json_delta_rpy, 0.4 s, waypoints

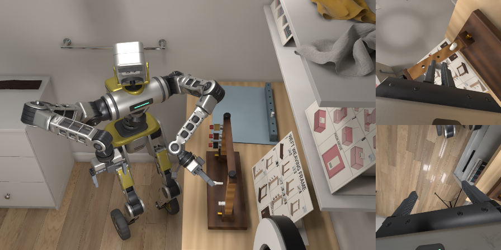R 376 -275 272, 0 0 -100, 0 100 0, 110. L 578 74 223, 80 36 -48, -59 39 -70, 15. Base. Camera 1340 -509 1437, -62 38 -68, 53 85 0

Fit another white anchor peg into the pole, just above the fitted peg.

{"right": {"position": {"x": 0.0, "y": 0.0, "z": 0.1}}, "left": {"position": {"x": 12.5, "y": -4.9, "z": -14.5}, "rotation": {"roll": 0.0, "pitch": 0.0, "yaw": -0.4}, "grip": 0.00}, "base": {"forward": -0.2, "left": 0.0, "turn_left": 0.0}}
